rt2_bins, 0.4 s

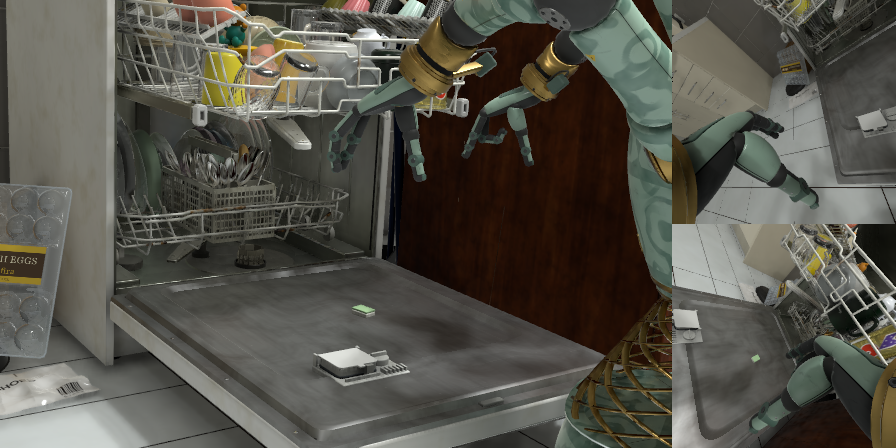R 388 -249 302, 0 0 -100, 100 0 0, 61, tips 13 -11 103, 13 89 104, 5 37 63. L 408 178 342, 0 0 -100, -100 0 0, 81, tips 13 10 103, 18 -89 104, 3 -90 105. Camera -24 1237 550, 40 -88 -24, -90 -43 6

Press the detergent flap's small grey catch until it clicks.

0 128 128 95 128 128 128 63 128 128 128 128 128 128 128 128 128 128 128 95 128 128 128 0 128 128 128 128 128 128 128 128 128
